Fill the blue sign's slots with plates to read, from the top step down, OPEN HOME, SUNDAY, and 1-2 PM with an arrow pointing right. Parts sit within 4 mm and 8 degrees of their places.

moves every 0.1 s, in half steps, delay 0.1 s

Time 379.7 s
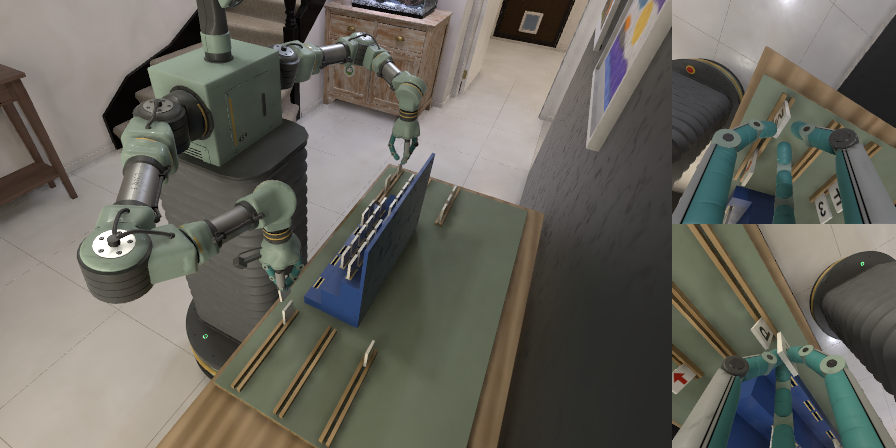C542 R480674395505600497497503600002t500492646i511506647m494502645e428608346 L567678540505600497585497552019t500518646i515491646m485491646e525608599

R568496620t500511494i481490489m514493491
R569498619501500497500e647514570
R571498618
R575496617
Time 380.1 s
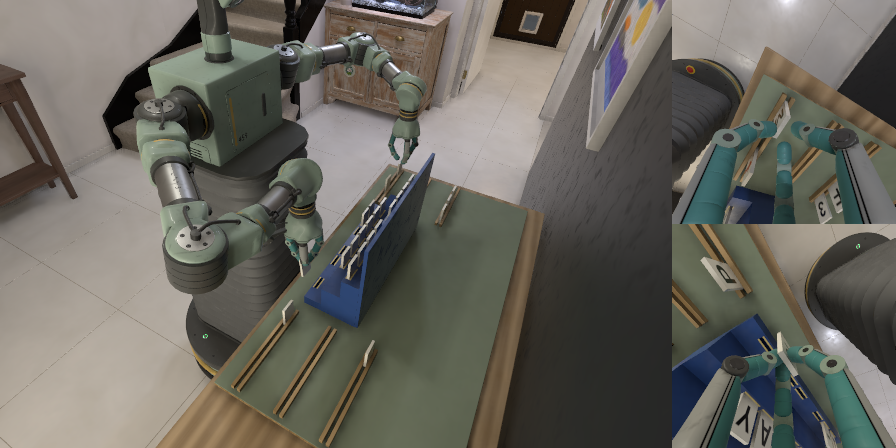C542 R491674414505600497497503600002t500492646i511506647m494502645e453611355 L567678540505600497585498552019t500518646i515491646m485491646e525608599

R576496616
R575496614
R575498614
R576498611
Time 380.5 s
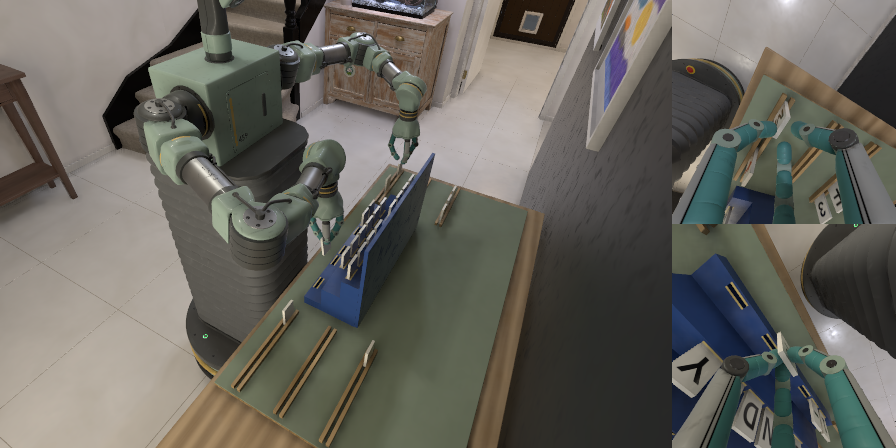C542 R504674433505600497497503600002t500492646i511506647m494502645e474613370 L567678540505600497585498552019t500518646i515491646m485491646e525608599

R574498603
R571500589
R560502570
R551506548
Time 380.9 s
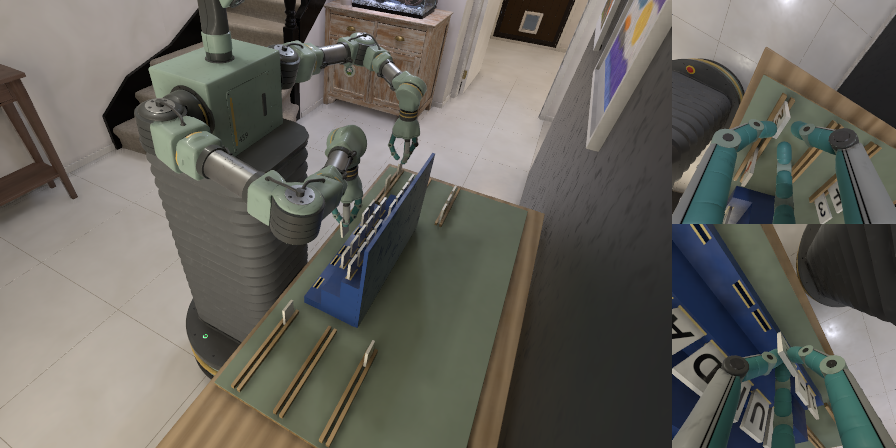C542 R516674450505600497498503600002t500492646i511506647m494502645e488614386 L567678540505600497585498552019t500518646i515491646m485491646e525608599

R538506527
R525506512i482489489
R515504503
hold
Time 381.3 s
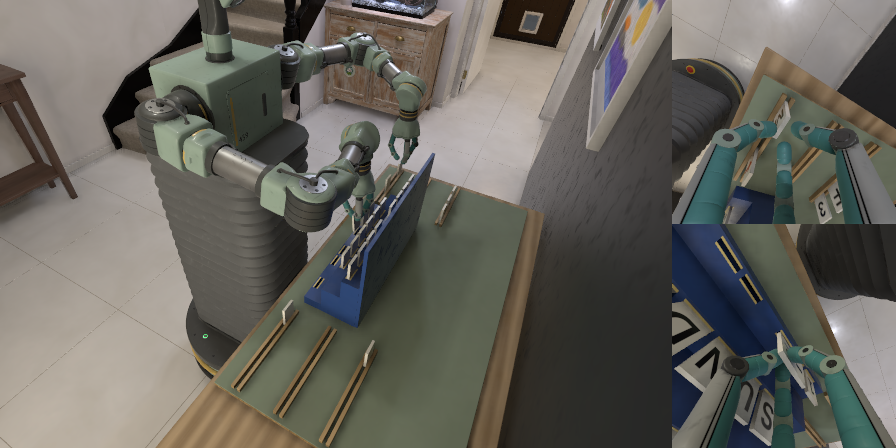C542 R524675457505600497497503600002t500492646i511506647m494502645e492614394 L567678540505600497585498552019t500518646i515491646m485491646e525608599

hold
R499500498
hold
hold
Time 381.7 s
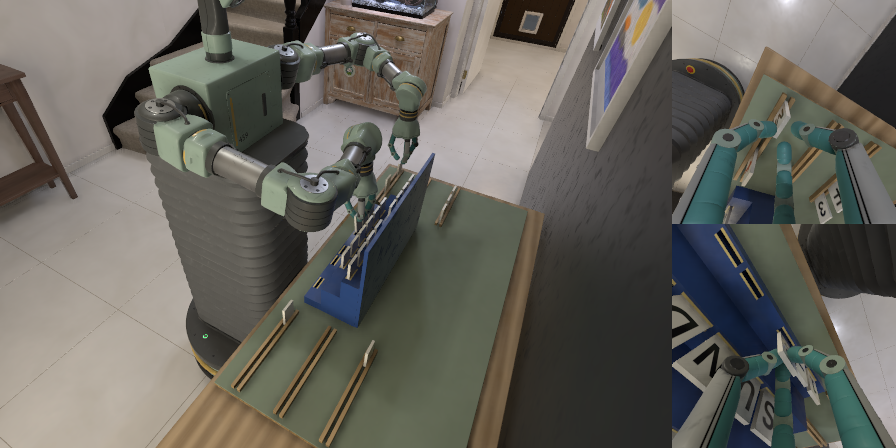C542 R525676457506600497497503600002t500492646i511506647m494502645e492615394 L567678540505600497585498552019t500518646i515491646m485491646e525608599

hold
hold
hold
Rm515495491
R496496497
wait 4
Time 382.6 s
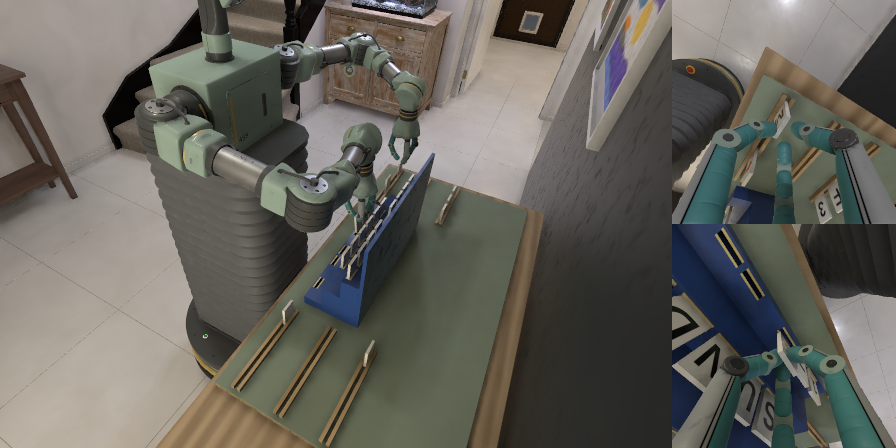C542 R525676456506600497497503600002t500492646i511506647m494502645e492615394 L567678540505600497585498552019t500518646i515491646m485491646e525608599

R494502501500498500500
R492506502501494502500
R492510502i483488489
R494512501
R497512499
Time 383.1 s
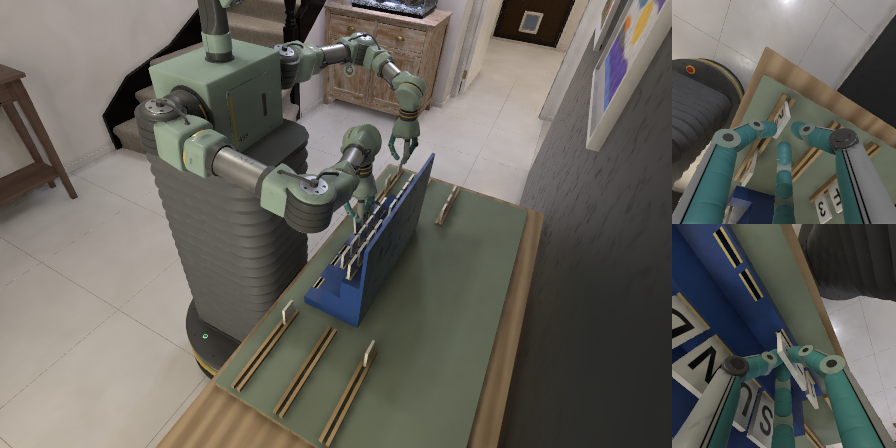C542 R524677457505600498495502600002t500492646i511506647m494502645e492615394 L567678540505600497585498552019t500518646i515491646m485491646e525608599

R499512498
R503510496
R504508495
R504508495
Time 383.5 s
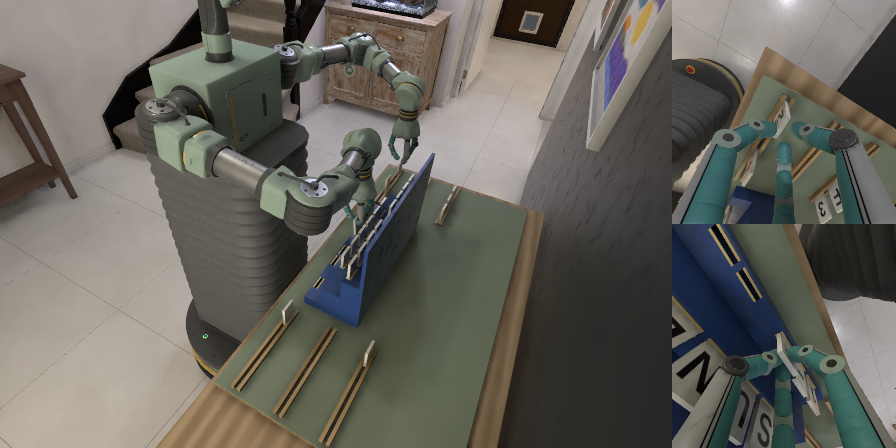C542 R524679456505600498495502600002t500492646i511506647m494502645e492617394 L567678540505600497585498552019t500518646i515491646m485491646e525608599

R504506495
R503504496
hold
hold
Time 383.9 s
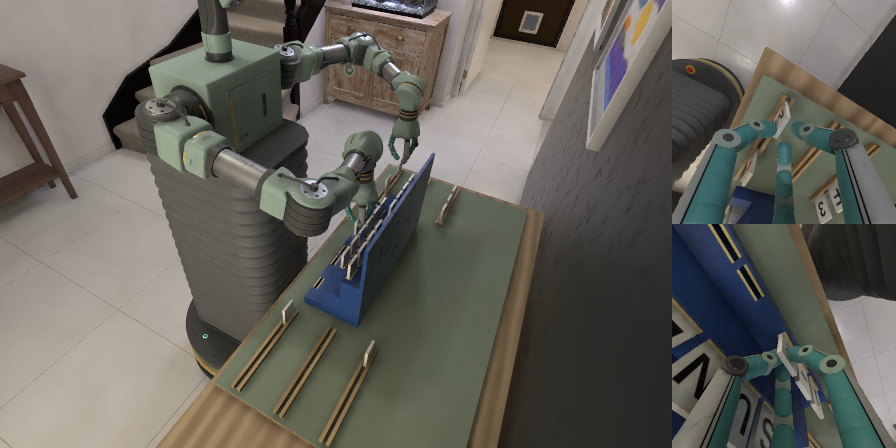C542 R525681456504600498495502600002t500492646i511506647m494502645e491618394 L567678540505600497585498552019t500518646i515491646m485491646e525608599

hold
Rt500507497i489493494m510497495
Rt500501499i498499499m502499499
Rt500499500i501501500m499501500
Rt500498500i502501500m498501500
Rt500497500i503501500m497502500
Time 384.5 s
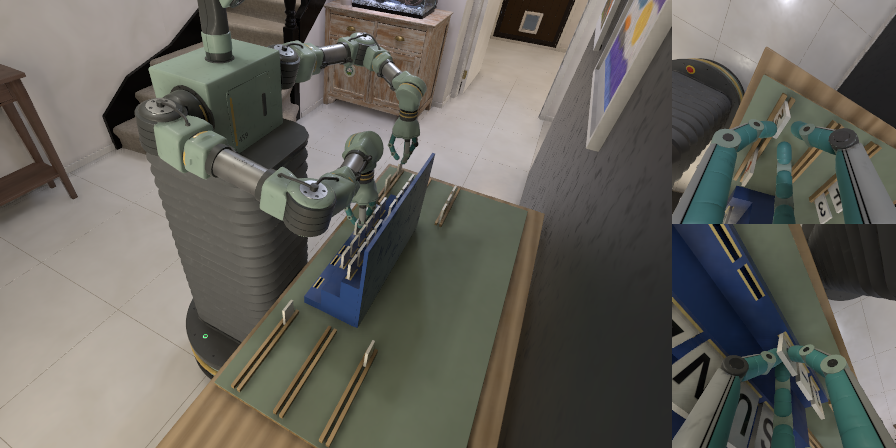C542 R526681456505600498495502600005t500490646i513507648m493502646e491618394 L567678540505600497585498552019t500518646i515491646m485491646e525608599

Rt500494500i504502499m494504500
Rt500493500i504503499m493505500
Ri501501499m494505501
hold
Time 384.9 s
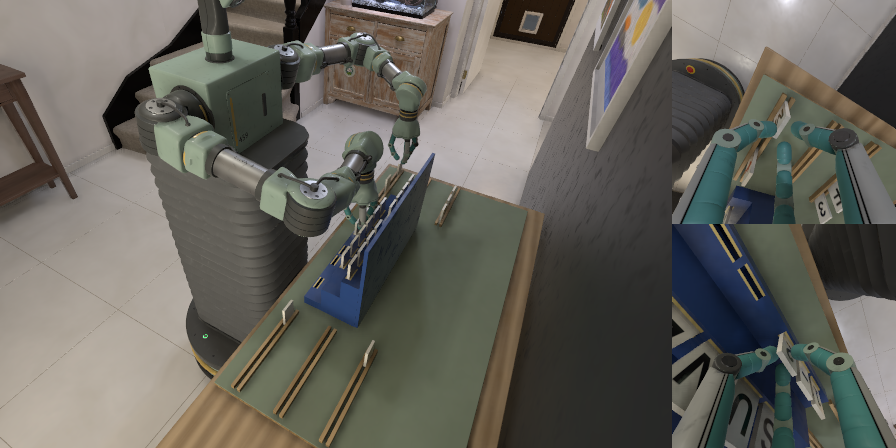C542 R526681456505600498495502600017t500484646i517509647m487506645e491618394 L567678540505600497585498552019t500518646i515491646m485491646e525608599

hold
R497492499i499500500
R496478497
R492462493
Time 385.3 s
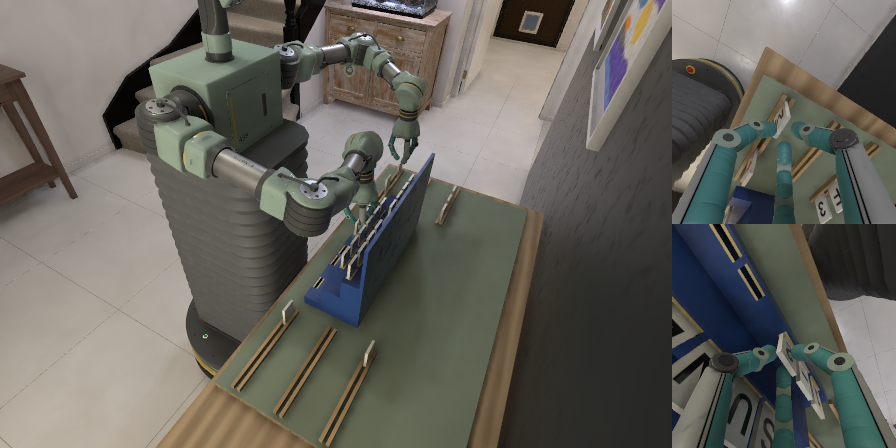C542 R526680456505600498495502600020t500482646i516509647m485508646e491618394 L567678540505600497585498552019t500518646i515491646m485491646e525608599

R482450483
R467452464
R450464436
R436480412
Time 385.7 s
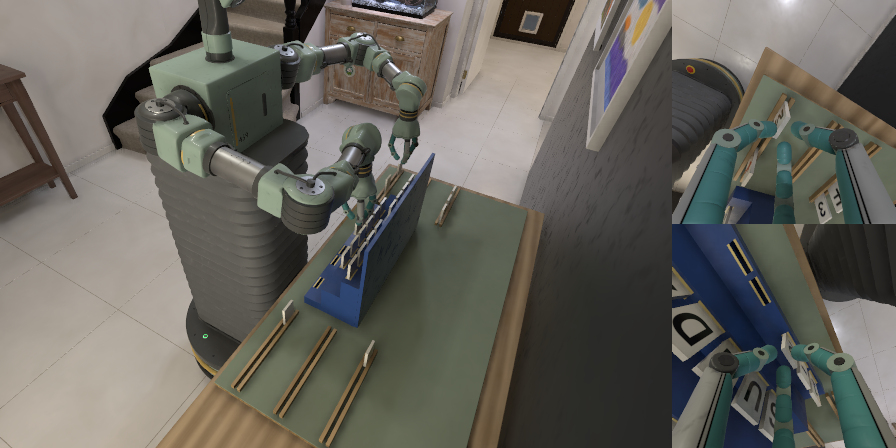C542 R523674452505600498495502600020t500482646i516509647m485508646e491613391 L567678540505600497585498552019t500518646i515491646m485491646e525608599

R427492394500502500500
R424500384
R423502380
R425504379
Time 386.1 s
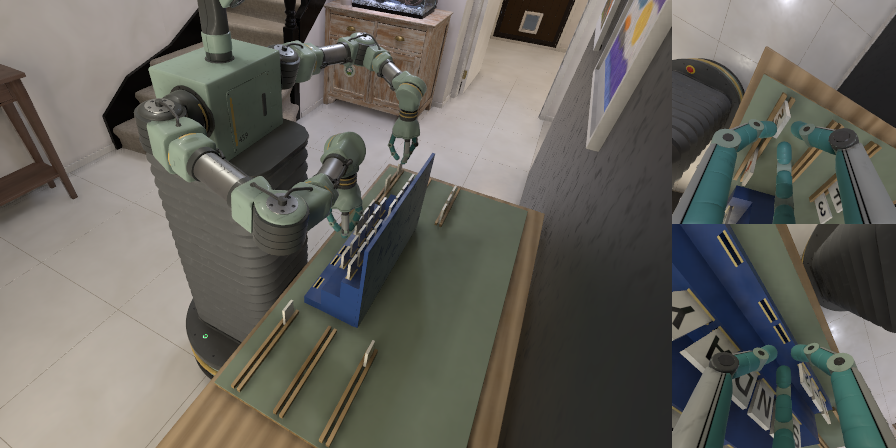C542 R512672436505600498496502600020t500482646i516509647m485508646e480612376 L567678540505600497585498552019t500518646i515491646m485491646e525608599

R427504378
R427504378498502501500
R429502377
R429502377
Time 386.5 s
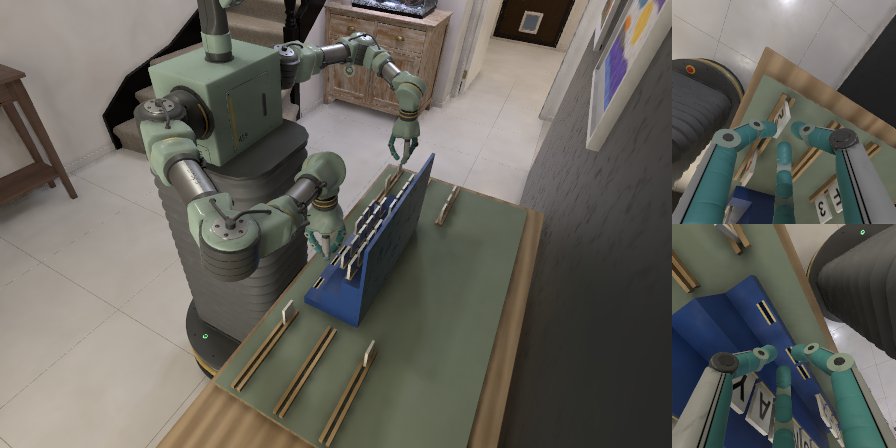C542 R500673416505600498496502600020t500482646i516509647m485508646e462611360 L567678540505600497585498552019t500518646i515491646m485491646e525608599

R429500377
R430502379
R434502388500502500500
R442506402
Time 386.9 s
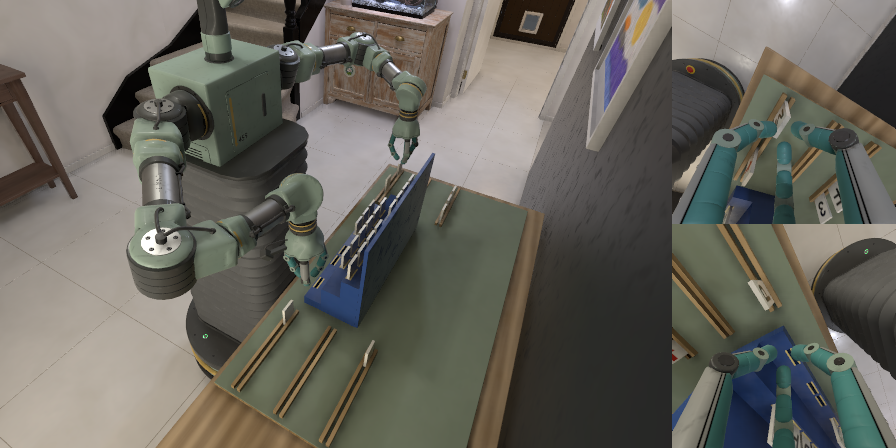C542 R490674396505600498496503600020t500482646i516509647m485508646e439609349 L567678540505600497585498552019t500518646i515491646m485491646e525608599

R454512423e414490483
R467516443
R479516466
R490514481
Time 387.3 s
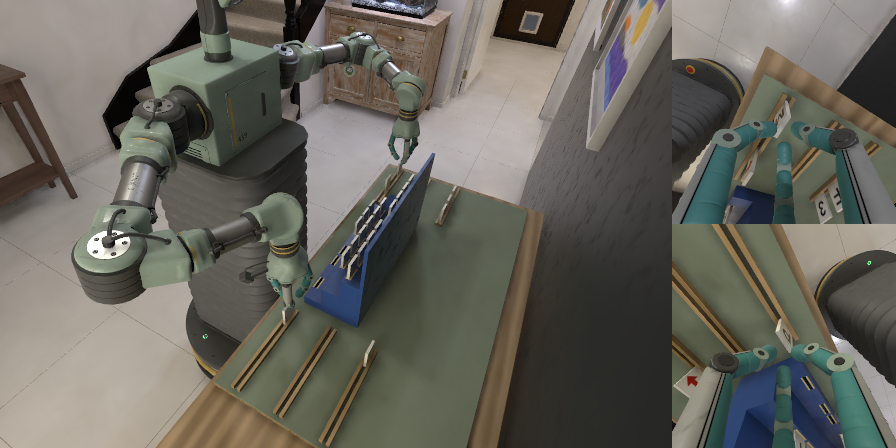C542 R482676384505600498497502600020t500482646i516509647m485508646e423608346 L566678540505600497585497552019t500518646i515491646m485491646e525608599

R493510492
hold
hold
hold
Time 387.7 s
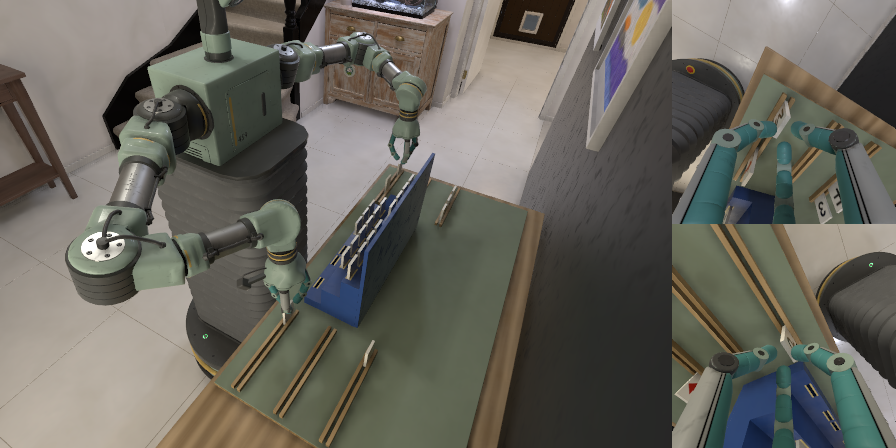C542 R482678382505600497497503600020t500482646i516509647m485508646e421608345 L567678540505600497585498552019t500518646i515491646m485491646e525607599

hold
hold
R498500501
R499500503
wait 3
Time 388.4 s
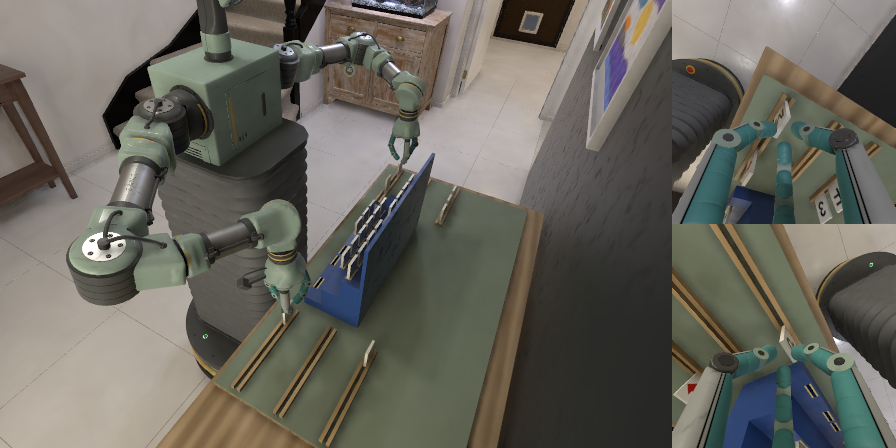C542 R482678382505600497497503600020t500482646i516509647m485508646e421609345 L567678540505600497585498552019t500518646i515491646m485491646e525607599

hold
R498502501
R498506501
R498510501
R496512502
R496512502
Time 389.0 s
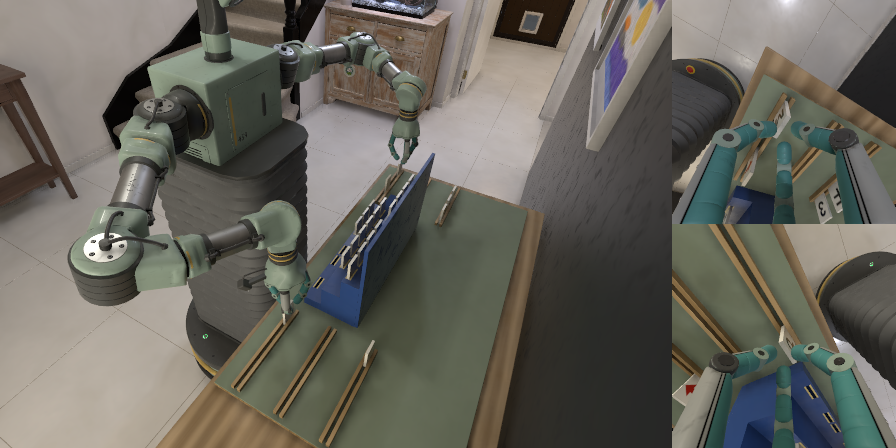C542 R482679382505600497497503600020t500482646i516509647m485508646e421609345 L567678540505600497585498552019t500518646i515491646m485491646e525607599

R498514501
R498514501
R497514499
R497512499
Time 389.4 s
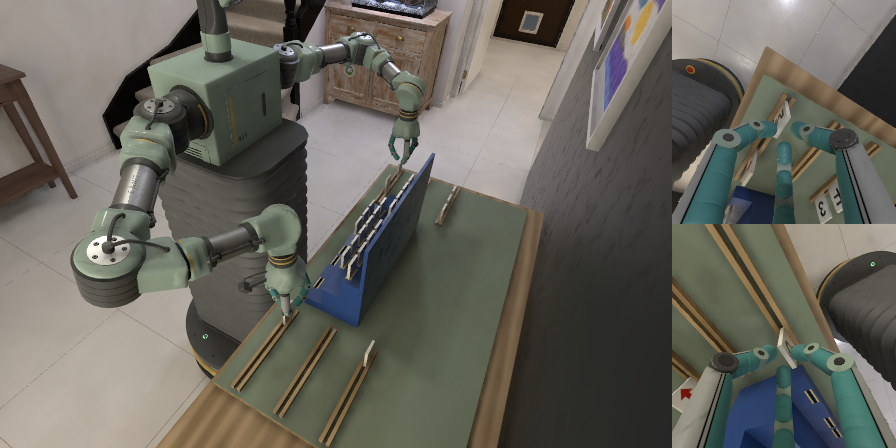C542 R482682383505600497497503600020t500482646i516509647m485508646e421611346 L567678540505600497585498552019t500518646i515491646m485491646e525607599

R497510499
R498506501
hold
R498500501
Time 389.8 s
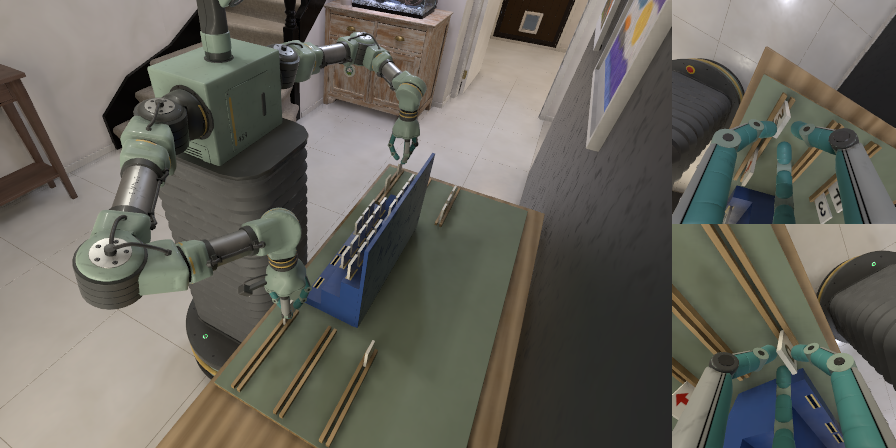C542 R482684383505600497497503600020t500482646i516509647m485508646e421612346 L567678540505600497585498552019t500518646i515491646m485491646e525607599

hold
hold
Rt500504500i496497500m504498500
hold
Rt500504500i495497500m504498500
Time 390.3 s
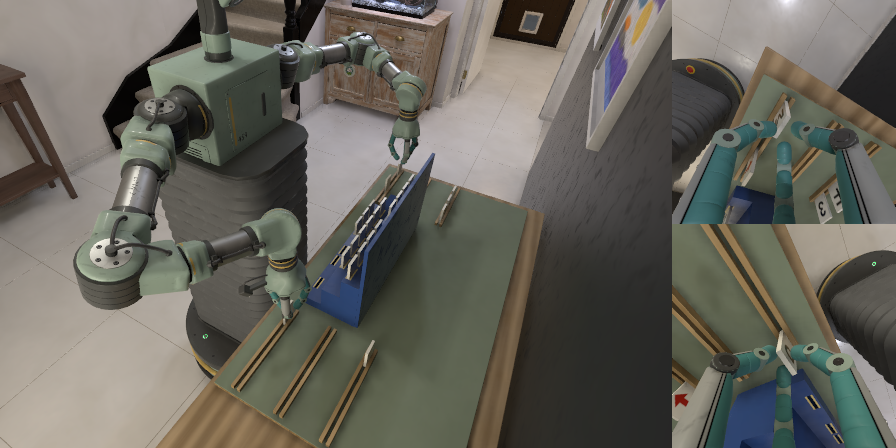C542 R482684383505600497497503600016t500484646i514508647m486508647e421612346 L567678540505600497585498552019t500518646i515491646m485491646e525607599

Rt500504500i495498500m505498500
Rt500504500i495498500m504498500
Rt500499500i500500499m505498500
Ri500500499m506497500
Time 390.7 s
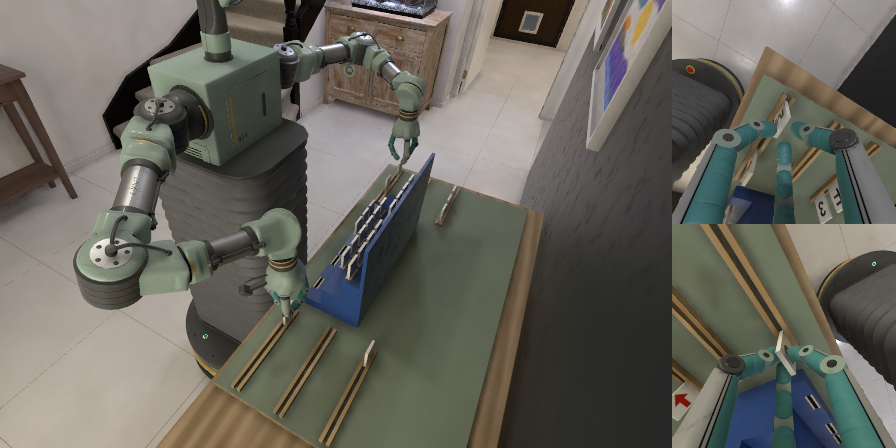C542 R482684383505600497497503600009t500488647i511507648m489506647e421612346 L566678540505600497585498552019t500518646i515491646m485491646e525607599

Rt500499500m506497499
Rt500503499i494497498m504498497
Rt500508496i488494494m509495493
Rt500512494i482491490m514493490
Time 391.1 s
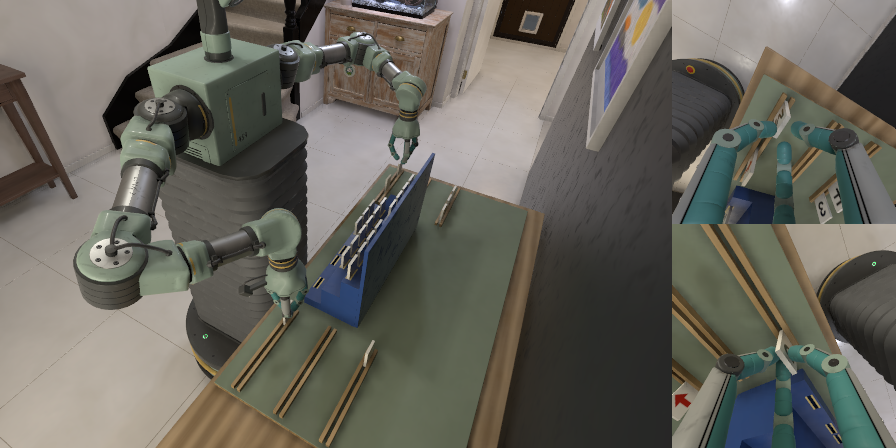C542 R482684383505600497497503600007t500488646i512506647m493503647e421612346 L567678540505600497585498552019t500518646i515491646m485491646e525607599

Rt500512494i482490489m516493490
R497492499
R498482501i482490489
R501466502
